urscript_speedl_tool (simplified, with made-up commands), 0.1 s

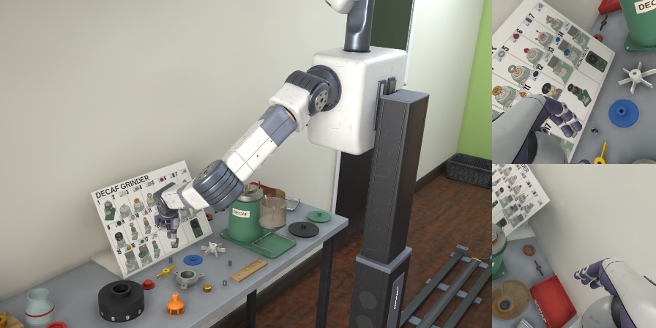R 200 566 1971, 0 100 0, -99 0 16, 96, tips 15 -12 123, 21 106 124, 4 106 125, -13 107 122, -28 104 102. L -217 829 1485, 0 100 0, 21 0 -98, 37, tips 15 -21 124, 24 -73 125, 6 -73 125, -10 -40 66, -21 -39 59. Base. Camera 961, 1 36 93, 100 -3 0

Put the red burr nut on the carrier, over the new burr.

right: speedl(in_tool([0.000, 0.000, 0.000, 0.00, 0.00, 0.00]), a=5)
right: rq_move(0)
right: set_thumb([0.000, 0.000, 0.000])
right: set_index([0.000, 0.000, 0.000])
right: set_middle([0.000, 0.000, 0.000])
right: set_ring([0.000, 0.000, 0.000])
right: set_little([0.000, 0.000, 0.000])
left: speedl(in_tool([-0.179, 0.125, 0.149, 0.00, 0.00, 0.00]), a=5)
left: rq_move(154)
left: set_thumb([0.000, 0.000, 0.000])
left: set_index([0.000, 0.000, 0.000])
left: set_middle([0.000, 0.000, 0.000])
left: set_ring([0.000, 0.000, 0.000])
left: set_little([0.000, 0.000, 0.000])
set_base([0.000, 0.000, 0.00])
